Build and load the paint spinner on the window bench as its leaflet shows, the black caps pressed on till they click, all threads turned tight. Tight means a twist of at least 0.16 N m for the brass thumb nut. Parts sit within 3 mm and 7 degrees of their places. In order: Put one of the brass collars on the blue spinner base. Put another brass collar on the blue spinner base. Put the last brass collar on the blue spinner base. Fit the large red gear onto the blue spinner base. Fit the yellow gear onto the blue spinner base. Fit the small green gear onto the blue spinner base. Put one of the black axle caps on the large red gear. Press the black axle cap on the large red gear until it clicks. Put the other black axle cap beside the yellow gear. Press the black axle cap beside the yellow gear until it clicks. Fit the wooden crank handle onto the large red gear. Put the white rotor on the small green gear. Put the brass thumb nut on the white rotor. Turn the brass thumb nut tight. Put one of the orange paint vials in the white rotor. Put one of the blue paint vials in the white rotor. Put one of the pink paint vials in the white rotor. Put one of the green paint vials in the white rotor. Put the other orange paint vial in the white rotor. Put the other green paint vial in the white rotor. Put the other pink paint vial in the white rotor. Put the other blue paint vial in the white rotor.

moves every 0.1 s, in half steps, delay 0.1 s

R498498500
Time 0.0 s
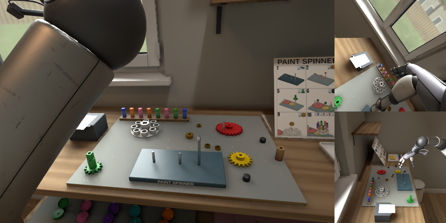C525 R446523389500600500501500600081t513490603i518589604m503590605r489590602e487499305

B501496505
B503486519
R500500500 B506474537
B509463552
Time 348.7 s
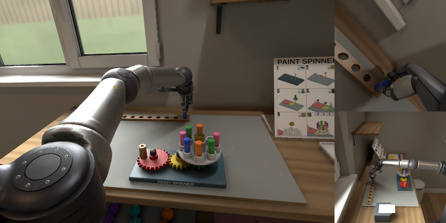C525 R518591451500600500525500597012t513527604i520552605m505551605r492534553e473535367

hold
R499494498
R499476498i499497499r500501499
R500456494
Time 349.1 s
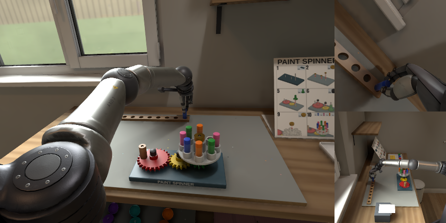C525 R518591451500600500525500597012t513527605i520552605m506550605r492534551e473535367

R505434479
R515422458
R523420432502502500500e471414476
R531424409500504500500e469406469
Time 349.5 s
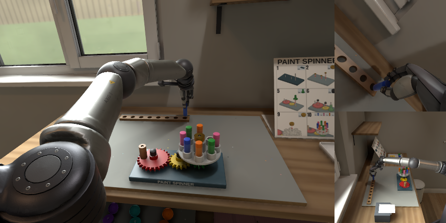C525 R519583449500600500525500597012t513526605i520552605m506550605r492535550e471530366

R536434391500504500500e470404464
R539442380500506500500e475410459
R540452374500506500500e480418456
R540458372498508500500e485424455
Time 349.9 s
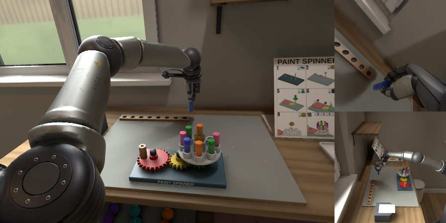C525 R524572434500600501528499596012t513526605i520552605m506550605r492535550e466515361

R539462372498508500500e489432454
R535468369498508500500
R533472368498510500500
R530478365498510500500
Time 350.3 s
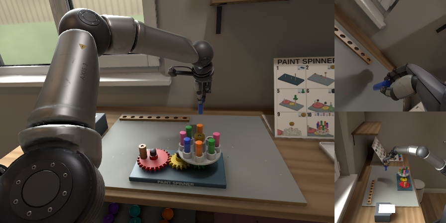C525 R531566414500600501532499595012t513526605i520552605m506550605r492535550e464503354

R524482366500512500500
R515488368500512502500
R501496381500510502500
R489506398498510501500
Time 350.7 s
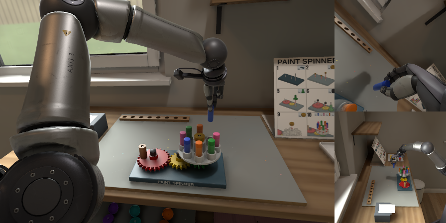C525 R535563393500600501537499593012t513526605i520552605m506550605r492535550e463495346

R477514426
R475520452
R479516476
R486510488
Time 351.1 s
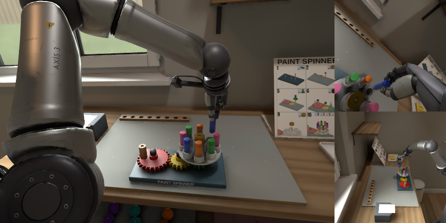C525 R532565379500600500541500591012t513526605i520552605m506550605r492535550e459492342

hold
hold
hold
hold
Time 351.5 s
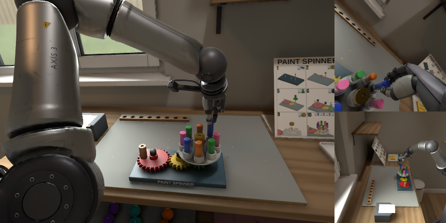C525 R531567378500600500541501591012t513526605i520552605m506550605r492535550e458491341

hold
hold
R498500501
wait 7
R499502496502500499500
R501506494503500497500
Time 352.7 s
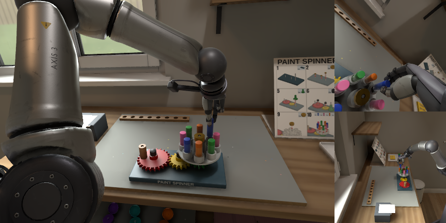C525 R531567378500600500541501591012t513526605i520552605m506550605r492535550e458492341

R501510494
R501510496
R499512498
R499512498
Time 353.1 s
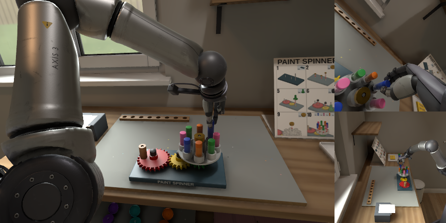C525 R531568378501600501541499591012t513526605i520552605m506550605r492535550e459491341

R499514498
R499516498
R498520500
R498520500
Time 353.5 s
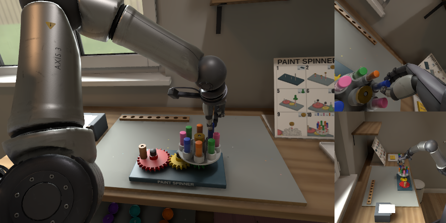C525 R531571378501600501541499591012t513526605i520552605m506550605r492535550e460492342

R498514500
hold
hold
hold
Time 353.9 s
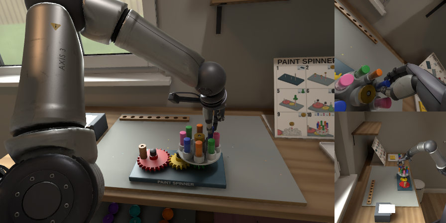C525 R531573378501600501541499591012t513526605i520552605m506550605r492535550e461492343

hold
Rt500503499i500499500m500499500
Rt500499500i500500501m500499500
Rt500498500i500502500m500501500
Rt500497500i500503500m500503500
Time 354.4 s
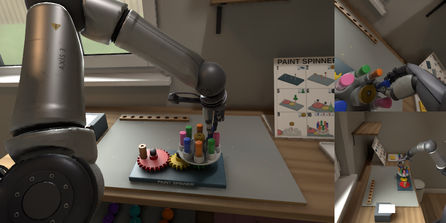C525 R531573378501600501541499591013t513526605i520552606m506551606r492535550e461492343

Rt500497500i500504500m500505500
Rt500496500i500504500m500507500r500500501
Ri500503500r500499503
Rr500499504
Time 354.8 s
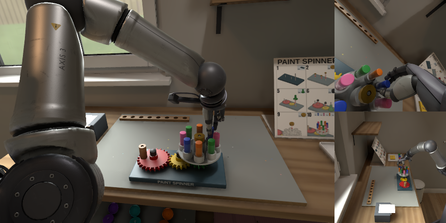C525 R531573378501600501541499591021t513522605i520556606m506555606r492535550e461492343

Rr500500504
Rr500500503
hold
hold
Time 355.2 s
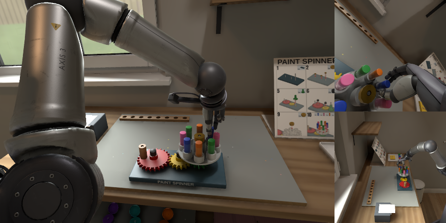C525 R531573378501600501541499591025t513520605i520558606m506559606r492534555e461492343

R498480500t500499500i500502500m500501500
R498458501
R493436513500498500500
R487422528500496500500t500497500i500503500m500503500
